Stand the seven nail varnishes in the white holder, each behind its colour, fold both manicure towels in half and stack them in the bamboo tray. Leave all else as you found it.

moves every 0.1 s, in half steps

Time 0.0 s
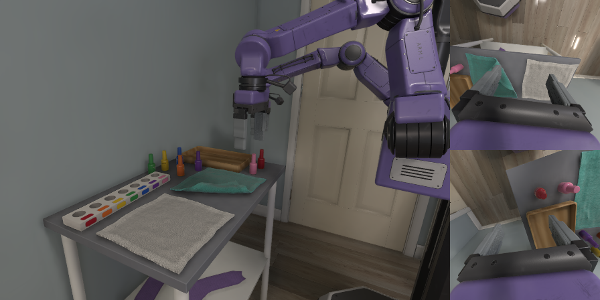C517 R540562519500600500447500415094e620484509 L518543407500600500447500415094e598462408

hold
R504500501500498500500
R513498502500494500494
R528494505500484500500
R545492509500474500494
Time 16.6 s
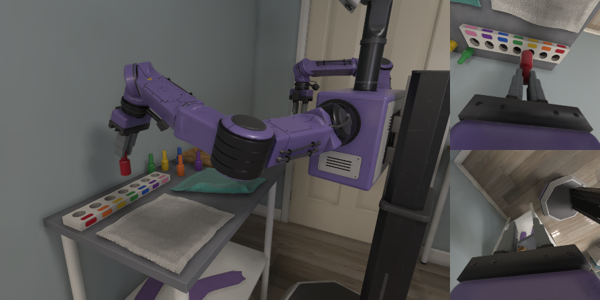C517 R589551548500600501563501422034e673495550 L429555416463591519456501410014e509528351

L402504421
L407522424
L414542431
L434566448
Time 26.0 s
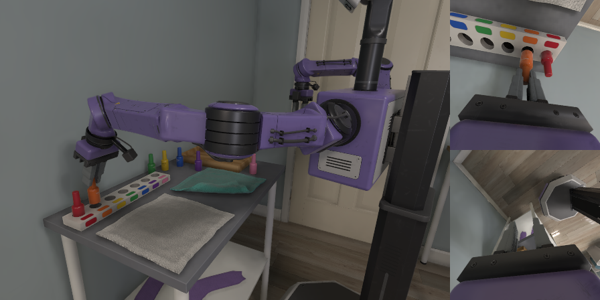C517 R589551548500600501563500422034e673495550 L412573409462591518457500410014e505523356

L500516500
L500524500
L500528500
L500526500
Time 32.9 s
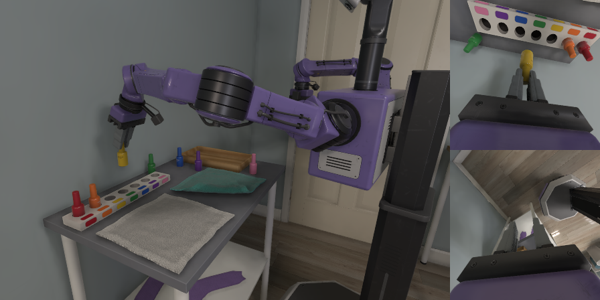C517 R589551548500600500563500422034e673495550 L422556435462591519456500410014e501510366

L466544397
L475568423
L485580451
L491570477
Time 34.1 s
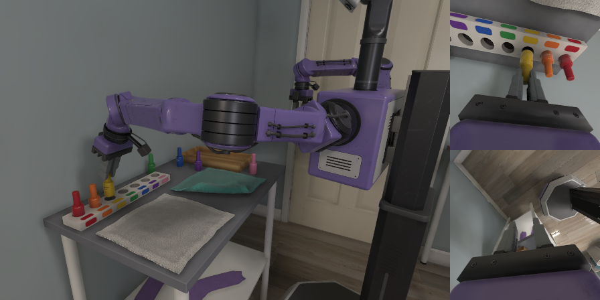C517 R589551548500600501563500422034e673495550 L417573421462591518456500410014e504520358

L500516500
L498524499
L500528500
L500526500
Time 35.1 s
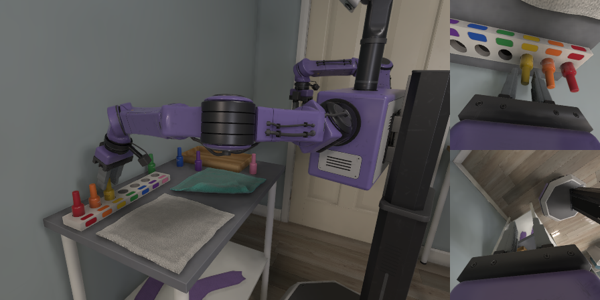C517 R589551548500600501563500422034e673495550 L417580421462591518457500410030e503521359

L500488500
L500474500e503506495
L501448503
L503434509
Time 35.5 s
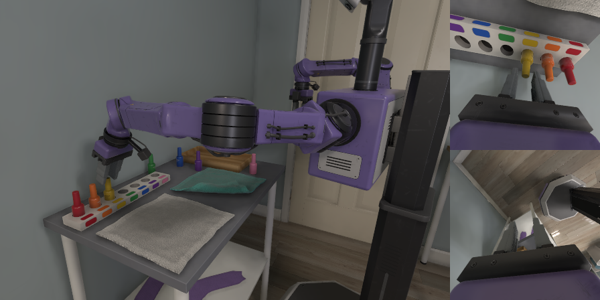C517 R589551548500600501563500422034e673495550 L417574421462591518456500410030e503521358

L508436534
L514456561
L521480590
L523494608
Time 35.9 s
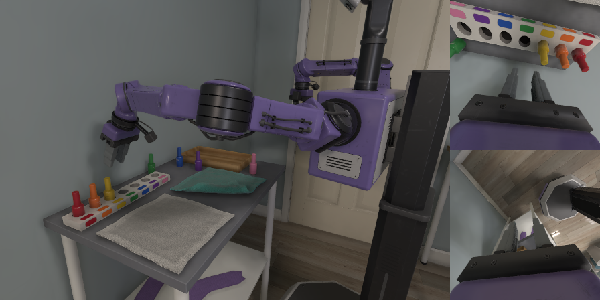C517 R589551548500600501563501422034e673495550 L420566433462591518457500410030e501515363

L526502617
L528502619
L530504620e479466580
L530502620e481474584
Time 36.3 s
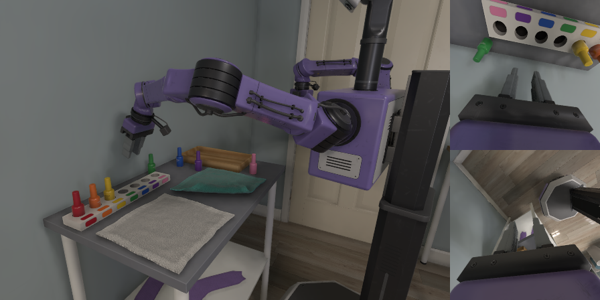C517 R589551548500600501563501422034e673495550 L425567455462591518457499410030e497506377

L528502619
L526502617
L524504606
L521506590
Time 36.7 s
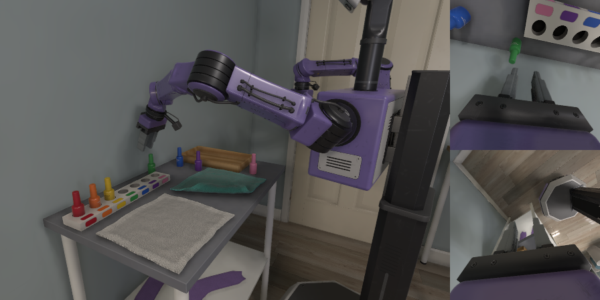C517 R589551548500600501563501422034e673495550 L430568476462591518457500410030e495502395

L514514558
L507520532
L502516511
hold
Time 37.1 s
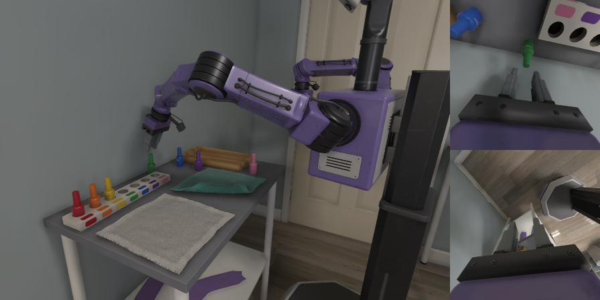C517 R589551548500600501563501422034e673495550 L431571482462591518457500410030e495502402

hold
hold
L501508498e496508495
L501522498
L499538497
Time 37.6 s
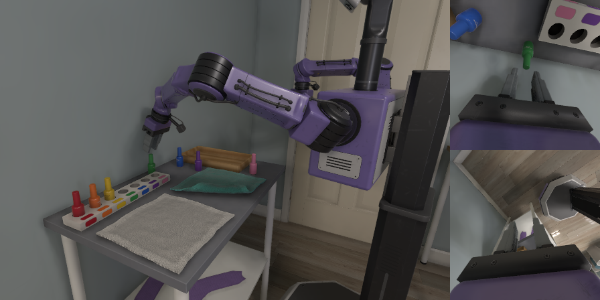C517 R589551548500600501563501422034e673495550 L431572482462591518457500410030e494503402

L500546500
L500544500
L500534500
L500520500
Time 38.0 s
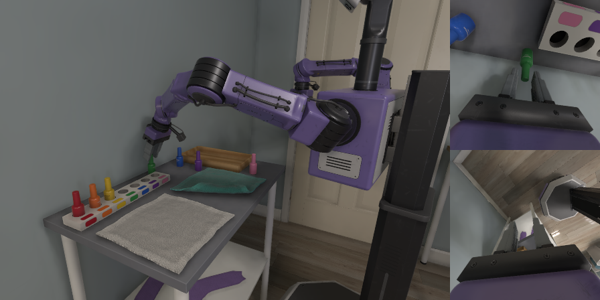C517 R589551548500600501563500422034e673495550 L431580482462591518457500410030e493506403

hold
hold
L500498500500500500470
hold
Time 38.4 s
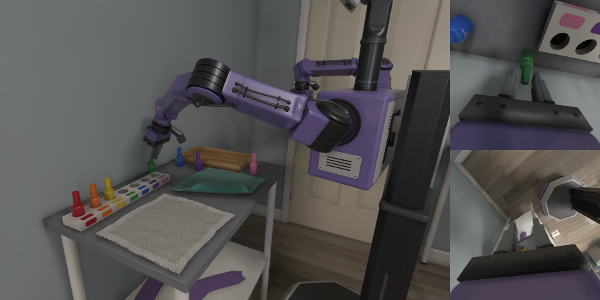C517 R589551548500600501563500422034e673495550 L431581482462591518457500410030e493506403

hold
hold
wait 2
L501486498
L499470497
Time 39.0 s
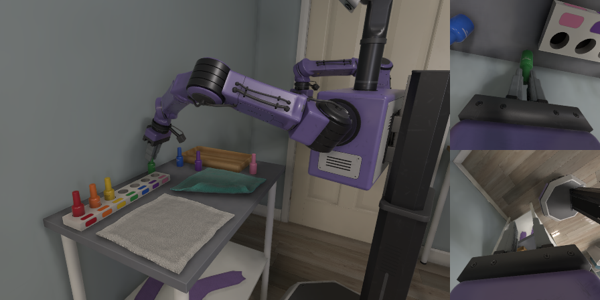C517 R589551548500600501563500422034e673495550 L431580482462591518457500410014e493506403

L498440489e506484477
L497418476e508482464
L493408447e511480442
L488418419
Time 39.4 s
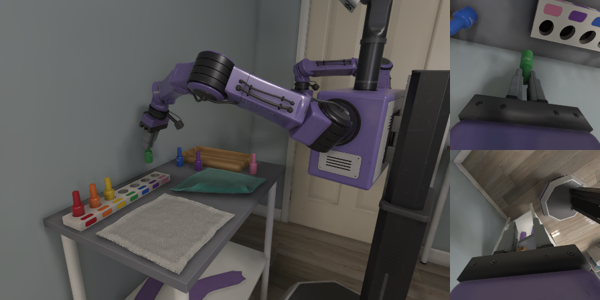C517 R589551548500600500563500422034e673495550 L430565476462591518456500410014e494502397

L483440394
L479462382
L478478373
L478486373
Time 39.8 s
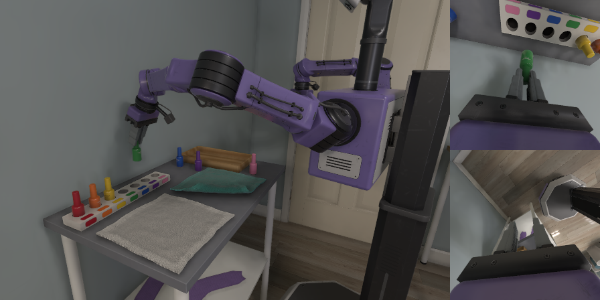C517 R589551548500600500563500422034e673495550 L426558454462591519456500410014e498503379

L478502376e521550410
L481524383
L484556409
L489578439
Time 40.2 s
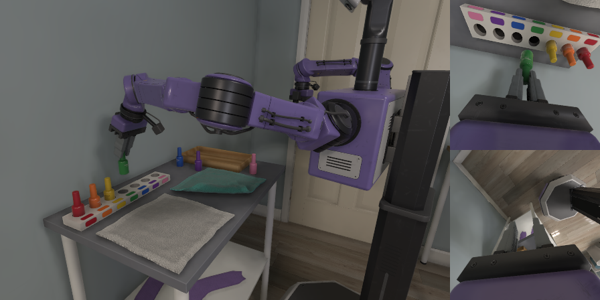C517 R589551548500600501563500422034e673495550 L423564434462591519456500410014e501513364

L494572469
L499552487
L502526497
hold
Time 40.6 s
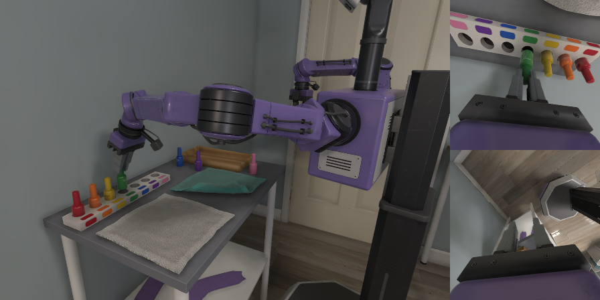C517 R589551548500600501563500422034e673495550 L423573432462591518456500410014e502517362

hold
hold
L501508503
L501516503
L502524501
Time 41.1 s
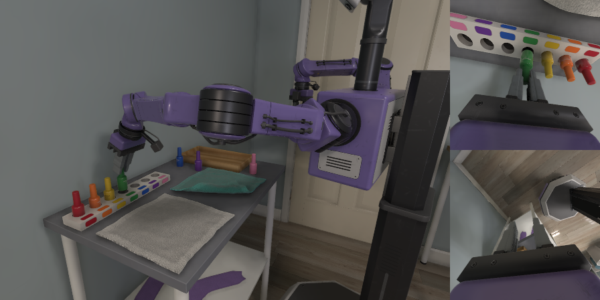C517 R589551548500600501563500422034e673495550 L423574432462591518457500410014e502517362

L500526500
L500526500
L500522500500500500516
L500514500
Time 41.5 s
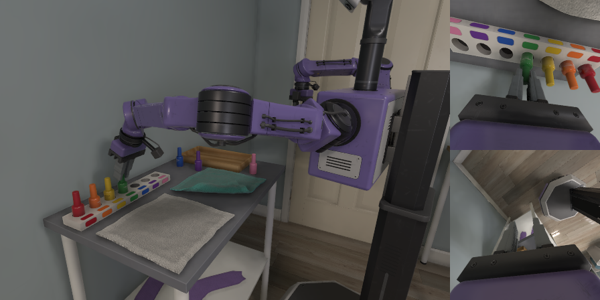C517 R589551548500600501563500422034e673495550 L423579432462591518457500410014e501517362

hold
hold
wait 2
L500486500
L502470501
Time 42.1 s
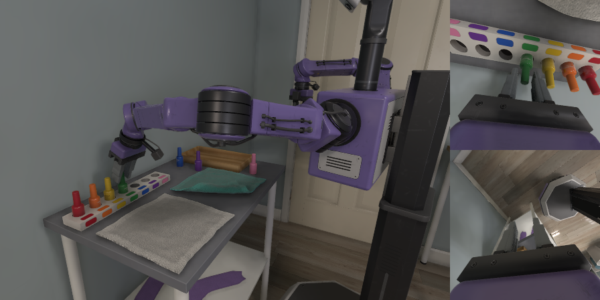C517 R589551548500600501563500422034e673495550 L423580432462591518457500410030e501517362

L502446504
L505432513
L517440538
L530462569e489472531
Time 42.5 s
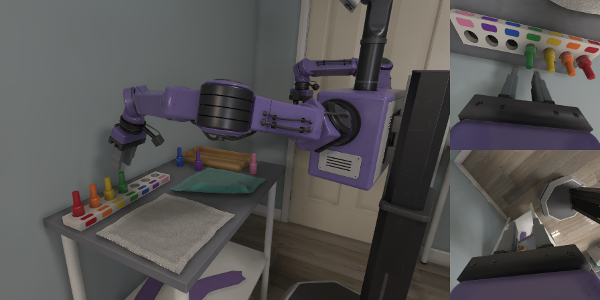C517 R589551548500600501563501422034e673495550 L424568435462591518457500410030e502514363

L542484594e484462548
L546496609e481458562
L549500616e482454572
L552502618e485458579
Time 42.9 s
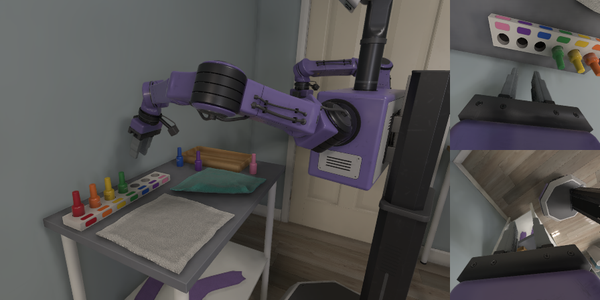C517 R589551548500600501563500422034e673495550 L432566453462591518457499410030e498507374

L552502618e486462585
L552504618
L551502617
L551502617
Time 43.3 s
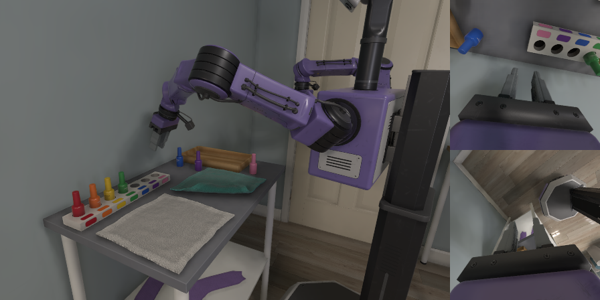C517 R589551548500600501563501422034e673495550 L440567473462591518457499410030e496499391

L551502617e503484599
L549500616e507492597
L546504607e510498592
L540504590e512500578
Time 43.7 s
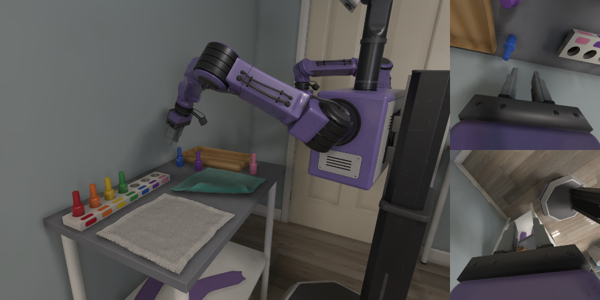C517 R589551548500600501563501422034e673495550 L450568497462591518457500410030e497497410

L527514560
L515518532
L505516511
L501508503
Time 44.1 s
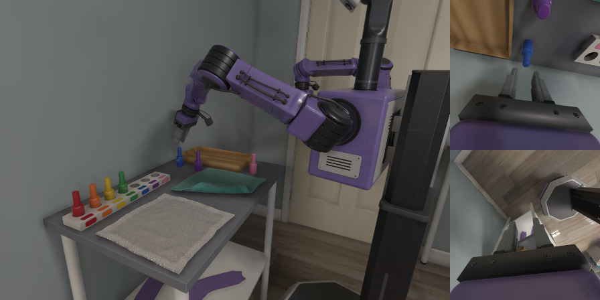C517 R589551548500600501563501422034e673495550 L454570505462591518457500410030e498498418

hold
hold
hold
L498510499
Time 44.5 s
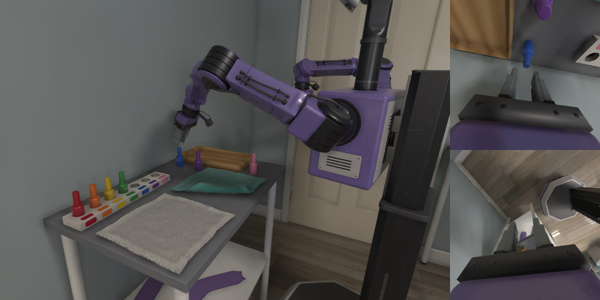C517 R589551548500600501563500422034e673495550 L454571505462591518457500410030e498498418

L498522499
L501538498
L502544501
L502542501
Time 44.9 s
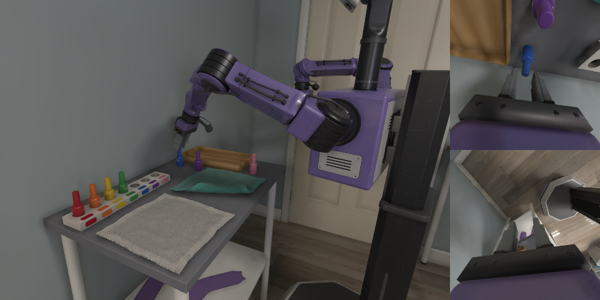C517 R589551548500600501563500422034e673495550 L454577505462591518457500410030e498500419

L500534500
L499520497
Le495508497
L500500500
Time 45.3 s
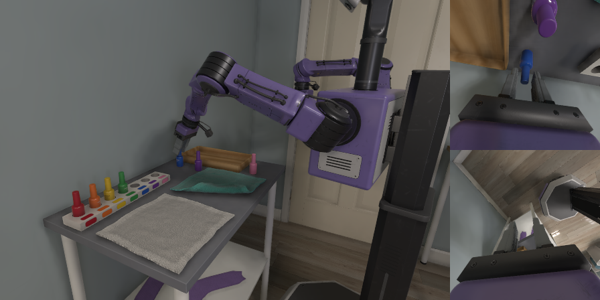C517 R589551548500600501563501422034e673495550 L454581505462591518457500410030e497501420

L500500500500500500470
hold
hold
hold
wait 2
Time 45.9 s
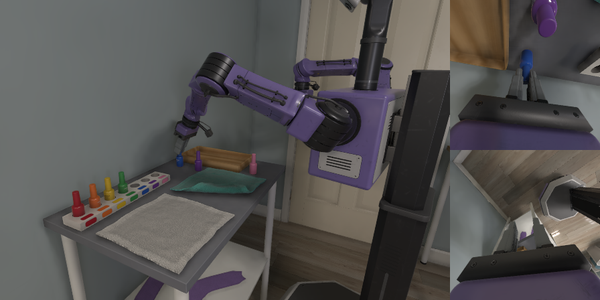C517 R589551548500600501563500422034e673495550 L454581505462591518457500410014e497502420

L500488500
L501474498
L497446493
L494424481
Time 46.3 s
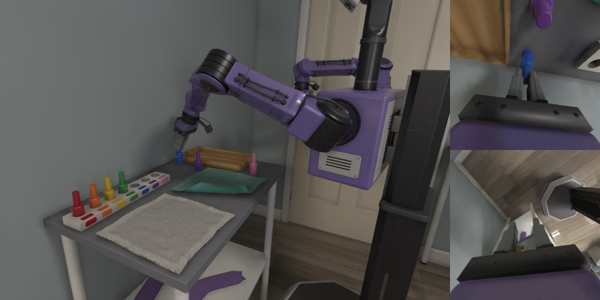C517 R589551548500600501563500422034e673495550 L454575504462591518456500410014e498500418

L482412459e503472446
L473418433e499478427
L462440411500500500500e495490412
L456462397e497498406
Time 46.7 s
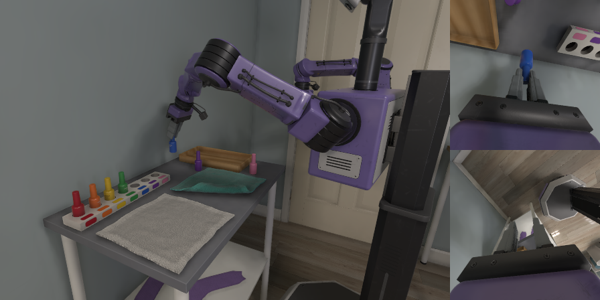C517 R589551548500600500563500422034e673495550 L449561492462591519456500410014e498496406

L452478390e496510403
L453484388
L453486388
L453488388
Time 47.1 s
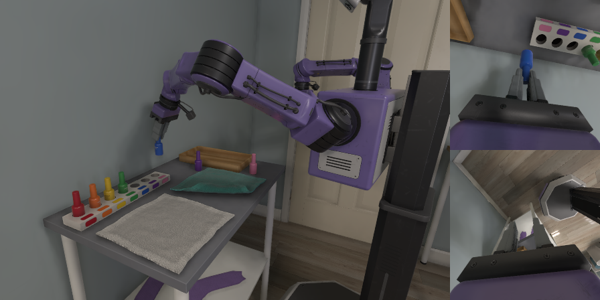C517 R589551548500600500563500422034e673495550 L441558474462591519456500410014e498498388

L453488388e508534414
L453494388
L454512393
L459536401
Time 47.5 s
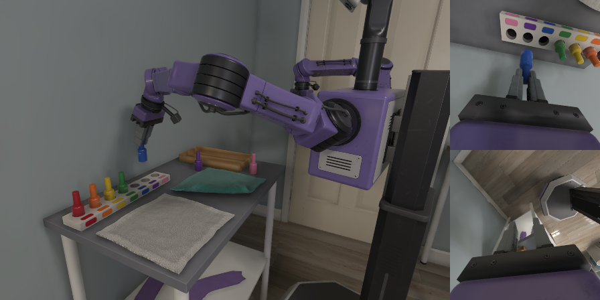C517 R589551548500600500563500422034e673495550 L432557453462591519456500410014e499505373

L469562428
L481576453
L490566479
L498546492
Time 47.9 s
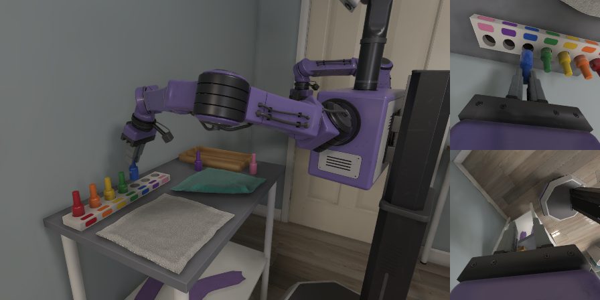C517 R589551548500600501563500422034e673495550 L428571443462591518457500410014e500511367

L501522498
hold
hold
L500500500
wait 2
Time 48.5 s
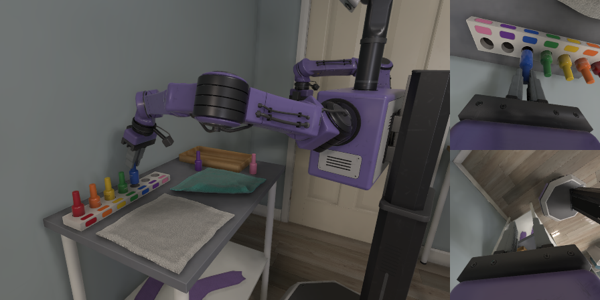C517 R589551548500600501563500422034e673495550 L428573443462591518457500410014e500512367

L499506502
L499514502
L499524502e496512502
L499528502
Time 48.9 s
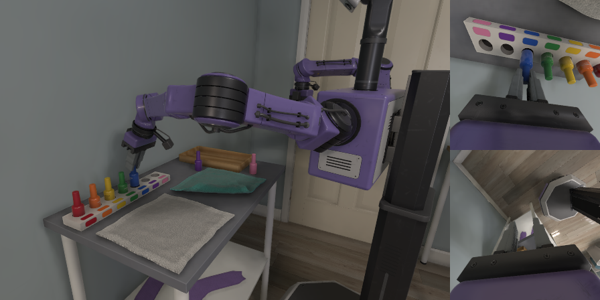C517 R589551548500600501563500422034e673495550 L428576443462591518457500410014e500512367

L500526500
L500520500500500500516
L502514501
hold
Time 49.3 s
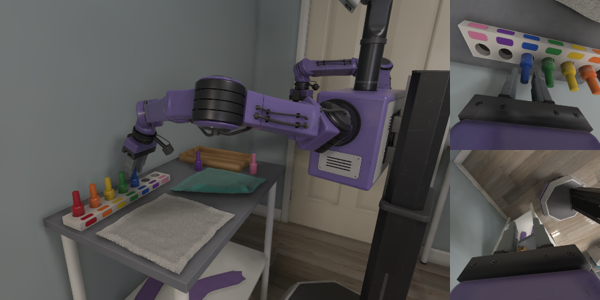C517 R589551548500600501563501422034e673495550 L428579443462591518457500410030e499514368

hold
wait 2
L501486498
L500470500
L503444502
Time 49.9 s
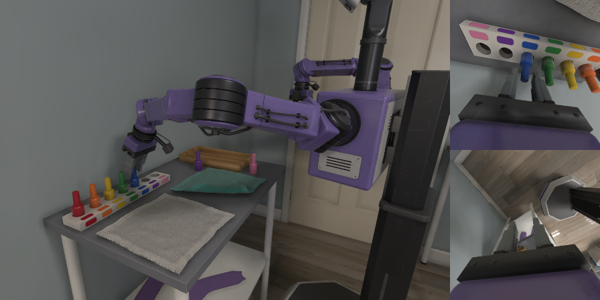C517 R589551548500600501563500422034e673495550 L428577443462591518457500410030e499513368

L511430512
L531438533
L553462558
L572486579500500500500e494472530
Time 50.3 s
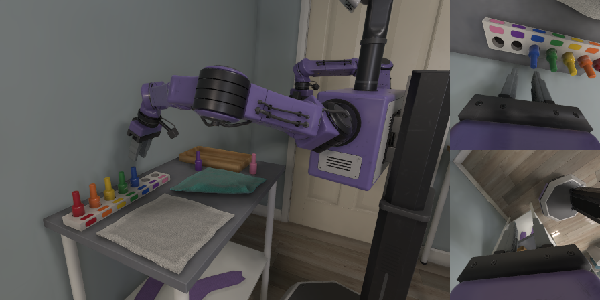C517 R589551548500600501563501422034e673495550 L433567448462591518457500410030e500509369

L582498590
L586504593
L588502594
L590502595e496458570
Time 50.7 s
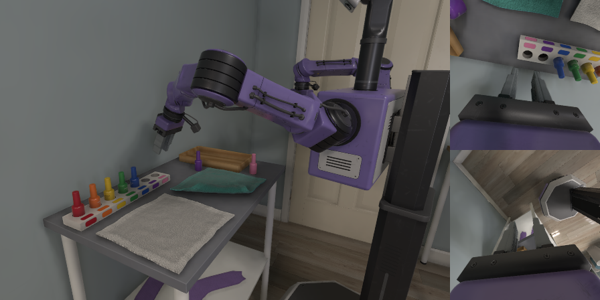C517 R589551548500600501563500422034e673495550 L446567463462591518457500410030e499501378

L589502597e497462575
L589504597e500464582
L586504593e506464587
L581504587e510470582
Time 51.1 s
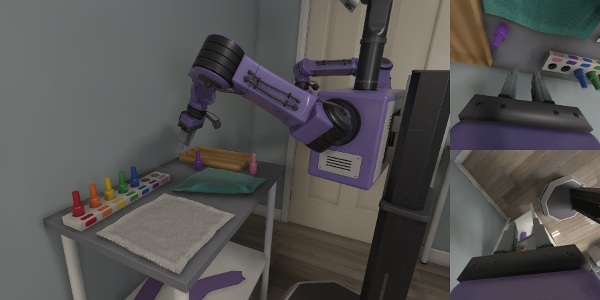C517 R589551548500600501563501422034e673495550 L465567483462591518457499410030e499494394

L570506575e510478574
L548514550
L525520527
L509518508
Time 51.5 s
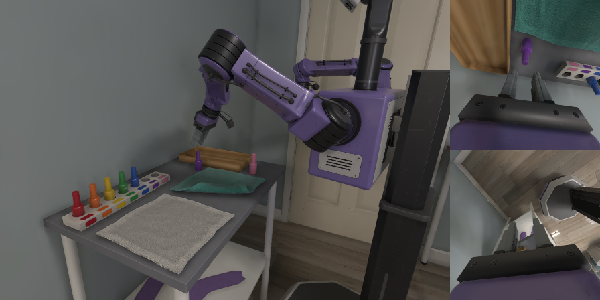C517 R589551548500600501563501422034e673495550 L474569493462591518457499410030e500491405

hold
L500500500
hold
hold
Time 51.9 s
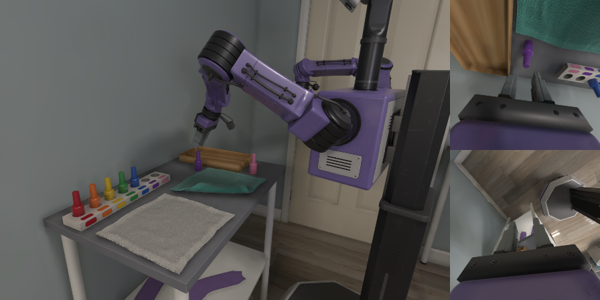C517 R589551548500600501563500422034e673495550 L475571494462591518457500410030e500491406

hold
hold
L500510500
L500522500
L500538500
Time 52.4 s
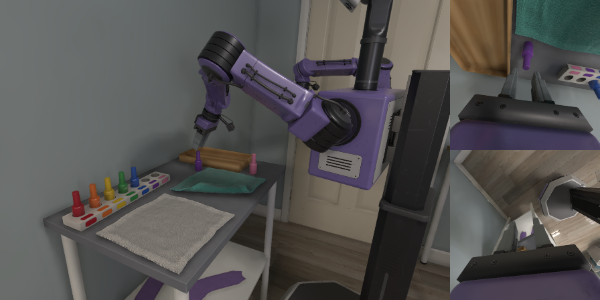C517 R589551548500600501563501422034e673495550 L475572494462591518457500410030e500492406

L500546500
L501544498e492518509
L501534498e491518506
L501520498
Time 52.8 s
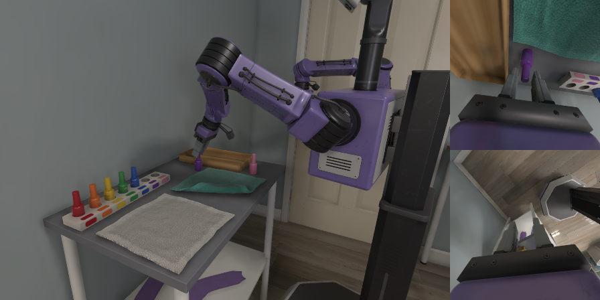C517 R589551548500600501563500422034e673495550 L475580494462591518457500410030e498495408

L500508500
hold
L500500500500500500470
hold
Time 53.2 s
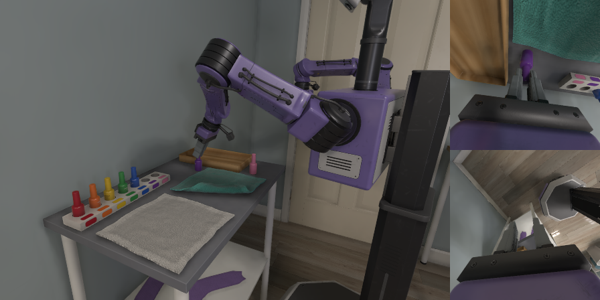C517 R589551548500600501563500422034e673495550 L475581494462591518457500410015e498495408

hold
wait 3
L500488500
L498472499
L495444494
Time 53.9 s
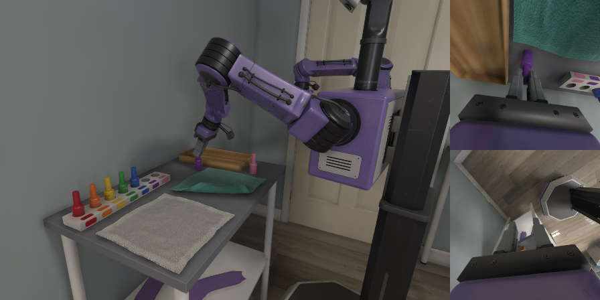C517 R589551548500600501563500422034e673495550 L475579494462591518457500410014e499494408

L486422485
L467412467e507486444
L447418449
L428440431
